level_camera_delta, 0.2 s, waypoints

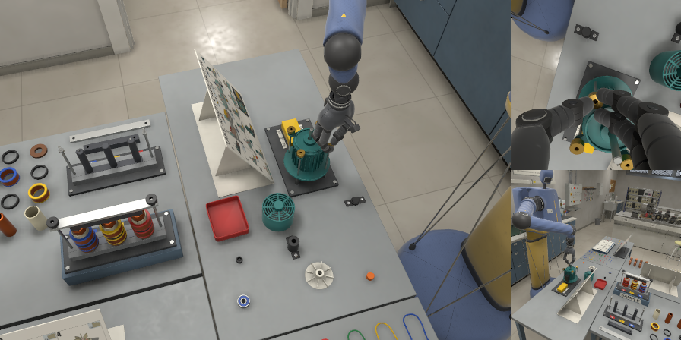R 225 1156 875, 0 100 0, -85 0 -53, 1, tips 0 -15 176, 15 10 178, -15 8 177. Base. Camera 1357, 0 83 56, 100 0 0

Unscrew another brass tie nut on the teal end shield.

R500499500500451500499t500510496i500492496m500494497 B500500500
